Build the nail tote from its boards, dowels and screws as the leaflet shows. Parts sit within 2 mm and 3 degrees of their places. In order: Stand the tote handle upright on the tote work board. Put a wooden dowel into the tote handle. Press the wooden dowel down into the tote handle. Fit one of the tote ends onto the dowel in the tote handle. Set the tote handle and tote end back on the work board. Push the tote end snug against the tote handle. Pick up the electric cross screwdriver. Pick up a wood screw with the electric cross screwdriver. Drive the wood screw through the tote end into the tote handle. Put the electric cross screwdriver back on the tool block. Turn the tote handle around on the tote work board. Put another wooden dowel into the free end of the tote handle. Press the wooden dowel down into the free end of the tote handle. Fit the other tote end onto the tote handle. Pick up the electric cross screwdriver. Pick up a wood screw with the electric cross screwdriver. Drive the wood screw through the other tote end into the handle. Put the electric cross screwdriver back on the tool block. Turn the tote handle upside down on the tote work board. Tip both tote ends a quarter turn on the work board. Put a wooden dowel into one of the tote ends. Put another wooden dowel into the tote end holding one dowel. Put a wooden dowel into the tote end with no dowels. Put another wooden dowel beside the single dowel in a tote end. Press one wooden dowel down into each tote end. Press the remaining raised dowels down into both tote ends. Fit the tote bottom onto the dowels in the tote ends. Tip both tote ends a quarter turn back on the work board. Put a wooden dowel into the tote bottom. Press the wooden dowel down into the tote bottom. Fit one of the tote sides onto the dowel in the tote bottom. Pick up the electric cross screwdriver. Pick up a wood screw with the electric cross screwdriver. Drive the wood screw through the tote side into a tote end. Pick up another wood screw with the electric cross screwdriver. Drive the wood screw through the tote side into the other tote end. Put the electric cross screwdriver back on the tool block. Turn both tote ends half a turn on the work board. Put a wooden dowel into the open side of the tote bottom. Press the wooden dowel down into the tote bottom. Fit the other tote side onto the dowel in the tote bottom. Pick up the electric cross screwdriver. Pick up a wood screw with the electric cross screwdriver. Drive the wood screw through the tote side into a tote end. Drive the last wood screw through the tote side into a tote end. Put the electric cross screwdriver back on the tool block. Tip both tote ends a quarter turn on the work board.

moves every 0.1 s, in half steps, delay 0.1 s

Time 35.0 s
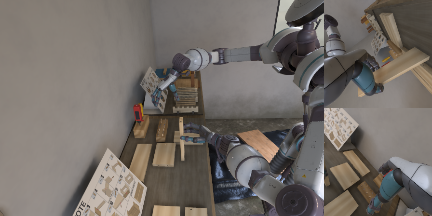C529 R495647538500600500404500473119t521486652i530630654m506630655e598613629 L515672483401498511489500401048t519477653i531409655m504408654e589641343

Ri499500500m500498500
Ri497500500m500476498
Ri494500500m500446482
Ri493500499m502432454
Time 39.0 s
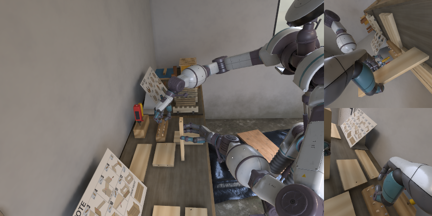C529 R486680530490599493417488446008t524538633i527577635m508554592e599628623 L515672483401498511489499401048t520477653i529409654m505408654e589641343

R491530492499494504500
R491530492499492502500
R491530492499492502500 Lt512457487
R491530495499492502500
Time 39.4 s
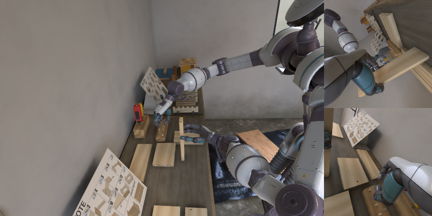C529 R484686529489599492419486442007t524538633i527578635m508554593e599631621 L515672483401498511489499401048t520477653i529409654m505408654e589641343

R493534497497494503500
R494538495e499510494
R495542496499498502500
R497538497
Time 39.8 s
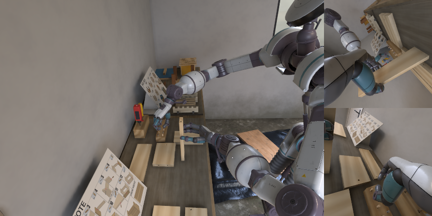C529 R483692528488599490422484439007t524539633i527578635m508554593e598633620 L515672483401498511489499401048t520477653i529409654m505408654e589641343

R498528499
R499516502
R499506502
hold
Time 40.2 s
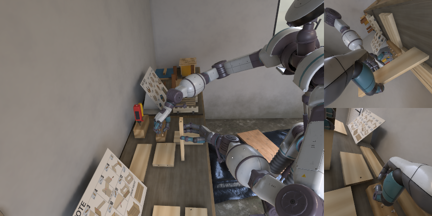C529 R483698528487599490423484439007t524539633i527578635m508554593e598635619 L515672483401498511489499401048t520477653i529409654m505408654e589641343

hold
hold
hold
R497502500
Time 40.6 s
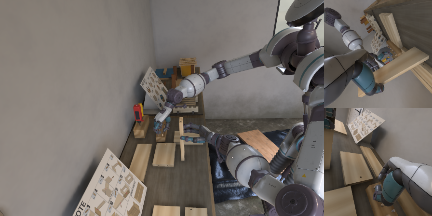C529 R483698528487599490423484439007t524539633i527578635m508554593e598635619 L515672483401498511489499401048t520477653i529409654m505408654e589641343

hold
hold
hold
hold
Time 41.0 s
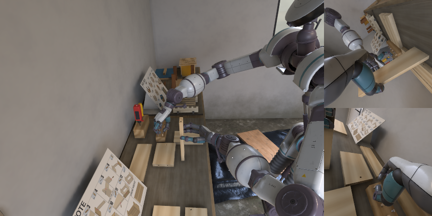C529 R482698528487599490423484439007t524539633i527578635m508554593e598635619 L515672483401498511489499401048t520477653i529409654m505408654e589641343

hold
hold
hold
hold
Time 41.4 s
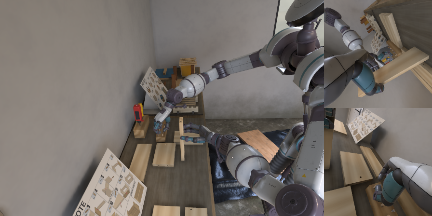C529 R482698528487599490423484439007t524539633i527578635m508554593e598635619 L515672483401498511489499401048t520477653i529409654m505408654e589641343

hold
hold
hold
hold
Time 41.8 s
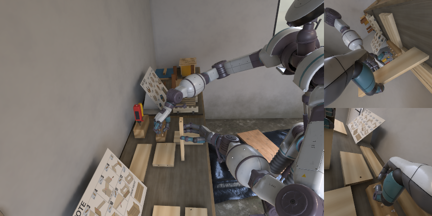C529 R482698528487599490423484439007t524539633i527578635m508554593e598635619 L515672483401498511489499401048t520477653i529409654m505408654e589641343

hold
hold
hold
hold
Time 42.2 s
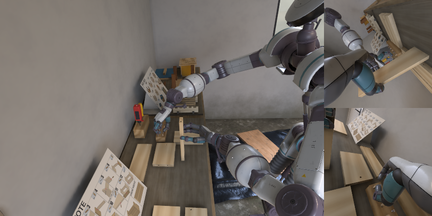C529 R482698528487599490423484439007t524539633i527578635m508554593e598635619 L515672483401498511489499401048t520477653i529409654m505408654e589641343

R497508497
R495514496
R495520496
R496522499
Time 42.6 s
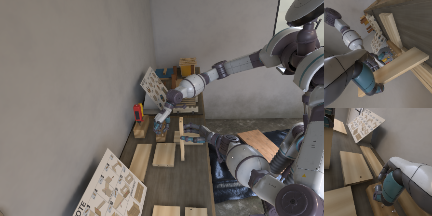C529 R482699527487599490423484439007t524539633i527578635m508554593e598636618 L515672483401498511489499401048t520477653i530409654m505408654e589641343

R496524499
R498522499
R498516499
R500512500
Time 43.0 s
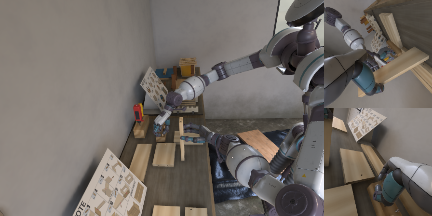C529 R482703527487599490423484439007t524539633i527578635m508554593e598638617 L515672483401498511489499401048t520477653i530409654m505408654e589641343

hold
R500504500
hold
R498504499
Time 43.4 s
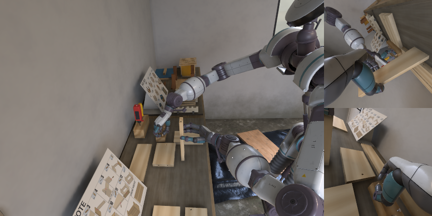C529 R482704527487599490423484439007t524539633i527578635m508554593e598638617 L515672483401498511489499401048t520477653i530409654m505408654e589641343

hold
hold
hold
hold
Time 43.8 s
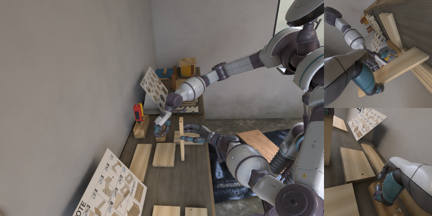C529 R482704527487599490423484439007t524539633i527578635m508554593e598638617 L515672483401498511489499401048t520477653i530409654m505408654e589641343

hold
R498506499 Lt513457487m501515495
Rt501499501
hold
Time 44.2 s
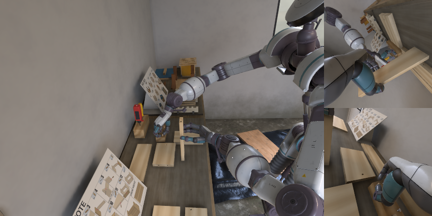C529 R482704527487599490423484439007t524539633i527578635m508554593e598638617 L515672483401498511489499401048t520477653i530409654m505408654e589641343

hold
hold
Rt501500501i500499500
Rt500504501i500495500
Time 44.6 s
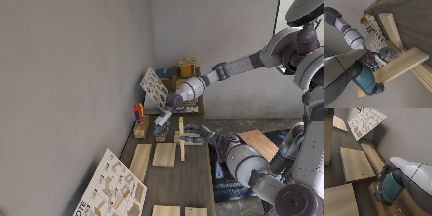C529 R482704527487599490423484439007t524539633i527578635m508554593e598638617 L515672483401498511489499401048t521477653i530409654m505409654e589641343

hold
Ri500495500
R497504500t500498500i501495500
Ri500495500
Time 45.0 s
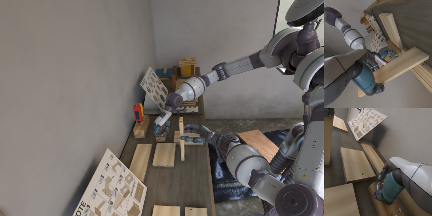C529 R482704527487599490423484439001t524542633i527574635m508554593e598638617 L515672483401498511489499401048t521477653i530409654m505409654e589641343

Ri500495500
Ri500495500
Rt500501500i500499499m500500499
Rt500503500i500498498m500500496
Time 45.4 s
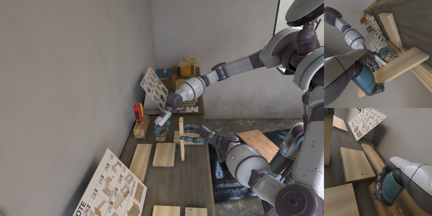C529 R482705527487599490423484439000t524541632i527568636m508554593e598638617 L515672483401498511489499401048t521477653i530409654m505409654e589641343

hold
R497506500t500504500i500497499m500500496
Rm500500496
Rm500500496
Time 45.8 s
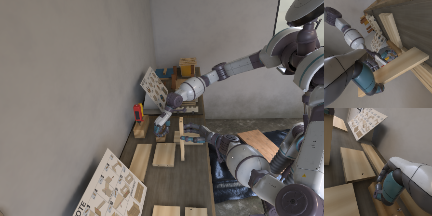C529 R482705527487599490423484439000t524542632i528567635m508554589e598638617 L515672483401498511489499401048t521477653i530409654m505409654e589641343

Rm500500496
Rm500500496
Rm500500496
hold
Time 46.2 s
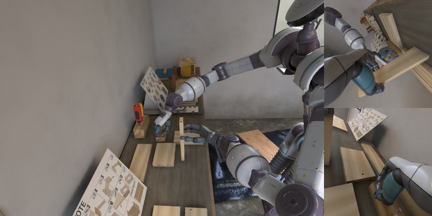C529 R482705527487599490423484439000t524543633i528567635m508555584e598638617 L515672483401498511489499401048t521477653i530409654m505409654e589641343

hold
hold
hold
hold
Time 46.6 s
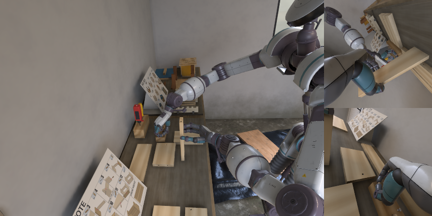C529 R482705527487599490423484439000t524543633i528567635m508555582e598638617 L515672483401498511489499401048t521477653i530409654m505409654e589641343

hold
Rt500503499m500501499
hold
hold
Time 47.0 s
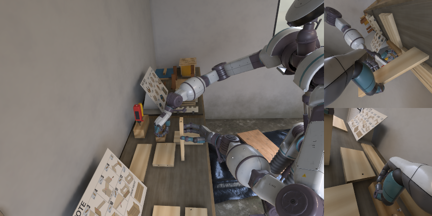C529 R482705527487599490423484439000t524543633i528567635m508555581e598638617 L515672483401498511489499401048t521477653i530409654m505409654e589641343

hold
hold
hold
hold
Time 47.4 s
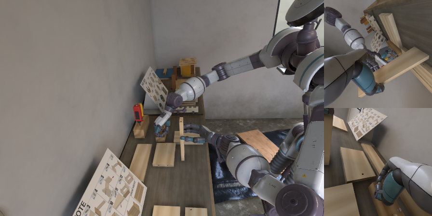C529 R482705527487599490423484439000t524543633i528567635m508555581e598638617 L515672483401498511489499401048t521477653i530409654m505409654e589641343

hold
hold
hold
hold
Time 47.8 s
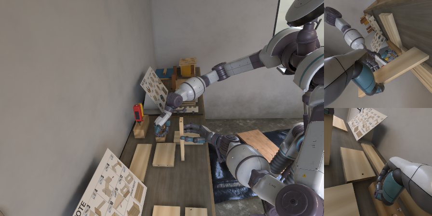C529 R482705527487599490423484439000t524543633i528567635m508555581e598638617 L515672483401498511489499401048t521477653i530409654m505409654e589641343

Rt501504499i500499500
hold
hold
hold
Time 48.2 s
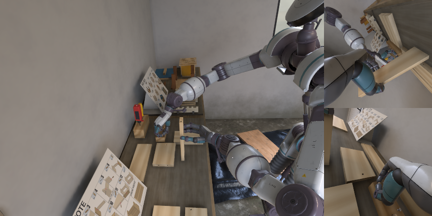C529 R482705527487599490423484439000t524543633i527567635m508555581e598638617 L515672483401498511489499401048t521477653i530409654m505409654e589641343

hold
hold
hold
hold
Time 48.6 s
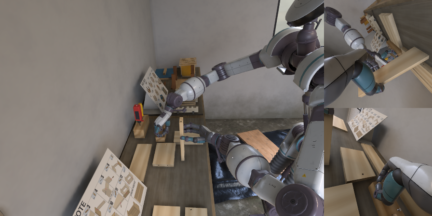C529 R482705527487599490423484439000t524543633i527567635m508555581e598638617 L515672483401498511489499401048t521477653i530409654m505409654e589641343

hold
hold
hold
hold
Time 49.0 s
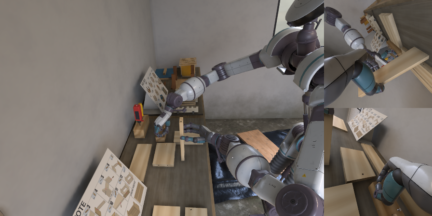C529 R482705527487599490423484439000t524543633i527567635m508555581e598638617 L515672483401498511489499401048t521477653i530409654m505409654e589641343

hold
hold
hold
hold
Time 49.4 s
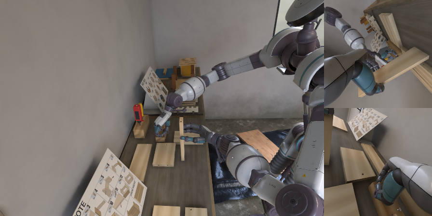C529 R482705527487599490423484439000t524543633i527567635m508555581e598638617 L515672483401498511489499401048t521477653i530409654m505409654e589641343

hold
hold
hold
hold
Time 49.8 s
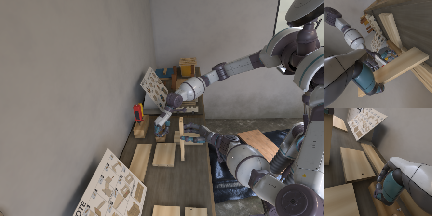C529 R482705527487599490423484439000t524543633i527567635m508555581e598638617 L515672483401498511489499401048t521477653i530409654m505409654e589641343

hold
hold
hold
hold
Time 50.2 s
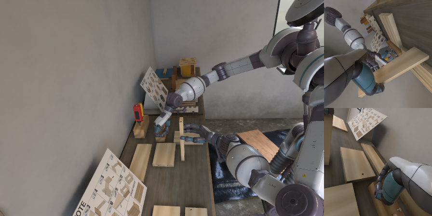C529 R482705527487599490423484439000t524543633i527567635m508555581e598638617 L515672483401498511489499401048t521477653i530409654m505409654e589641343

hold
hold
hold
hold
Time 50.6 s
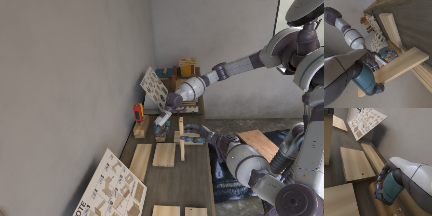C529 R482705527487599490423484439000t524543633i527567635m508555581e598638617 L515672483401498511489499401048t521477653i530409654m505409654e589641343

hold
hold
hold
hold
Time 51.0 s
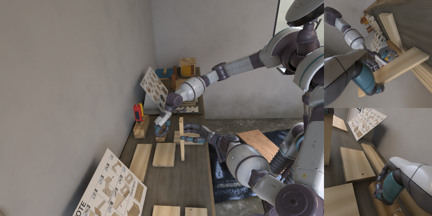C529 R482705527487599490423484439000t524543633i527567635m508555581e598638617 L515672483401498511489499401048t521477653i530409654m505409654e589641343

hold
hold
hold
hold
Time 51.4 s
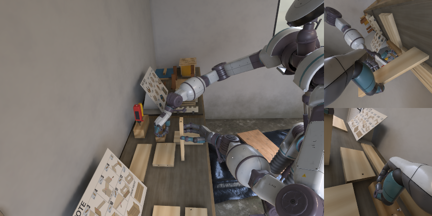C529 R482705527487599490423484439000t524543633i527567635m508555581e598638617 L515672483401498511489499401048t521477653i530409654m505409654e589641343

hold
R498500499
R498498499
R498490499
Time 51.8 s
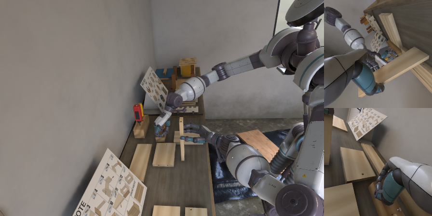C529 R482705527487599490423484439000t524543633i527568636m508555581e598638617 L515672483401498511489499401048t521477653i530409654m505409654e589641343

R498484499t500504498i500497499
R500476500 L501512498
R500472500
R501460498
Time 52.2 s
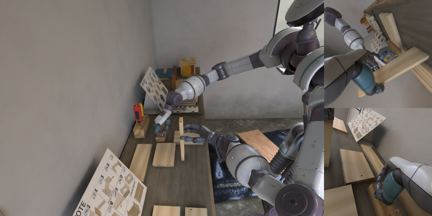C529 R482702527487599490423484439000t524544633i527567636m508555581e598637617 L515672483401498511489499401048t521477653i530409654m505409654e589641343

R502450494500498500500t501503499m500500501
R508434483501494498500t501502499m500499502
R513422472501492498500m500499503
R521414458500490500500e485466506
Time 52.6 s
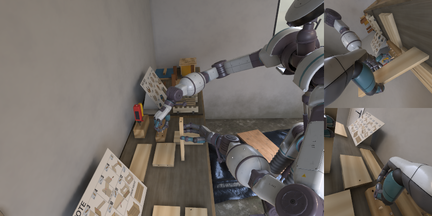C529 R483691526487599490424484438000t524544633i527567636m508555582e598634619 L515672483401498511489499401048t521477653i530409654m505409654e589641343

R527412450500488500500m500500502e482466503
R528410446498488499500e477466500
R530408444500486497500
R530410444500486497500
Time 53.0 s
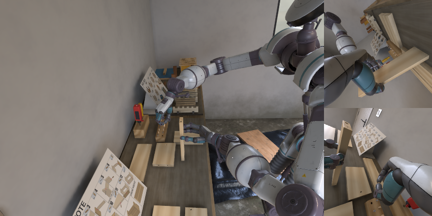C529 R488673516488599489428483432000t524544633i527567636m508554584e594627620 L515672483401498511489499401048t521477653i530409654m505409654e589641343

R529410441501486498500t500503499
R532416438500488500500t500504499
R533420434500488500500m500500499
R538428428498486499500t500503499e462472477
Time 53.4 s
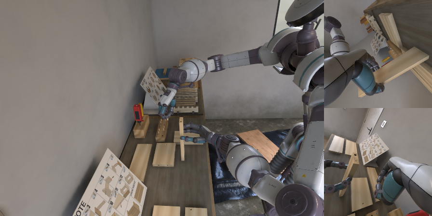C529 R494655505489599488435484426000t524544633i527567636m508555584e589621618 L515672483401498511489499401048t521477653i530409654m505409654e589641343

R540434425500486497500
R540442425500488497500t501502499m500500501
R536452429498488499500
R527474447498490499500
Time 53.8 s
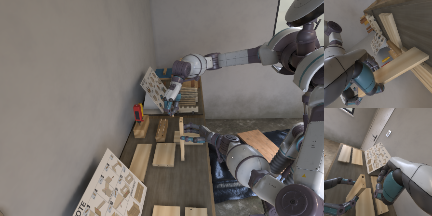C529 R503642490490599488441484420000t524544633i527567636m508555584e581616613 L515672483401498511489499401048t521477653i530409654m505409654e589641343

R516500467
R507514485500498500500
R502518494
R497514500
